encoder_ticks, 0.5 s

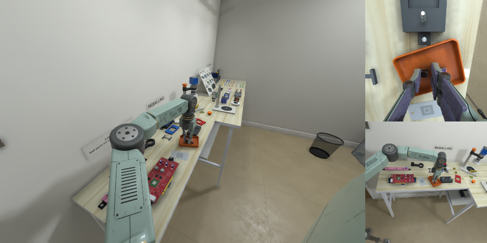R joints 6 103 95 66 76 91 -13, 723 -399 29, 0 0 -100, -85 -53 0, 19. Torso joints 618. Base. Camera 232 -49 521, 72 -46 -52, -54 -84 0
2114,3217,3131,2793,2916,3081,1901,19,618,0,0,2048

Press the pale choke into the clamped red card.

2047,3263,3094,2852,2884,3115,1901,19,618,0,0,2048
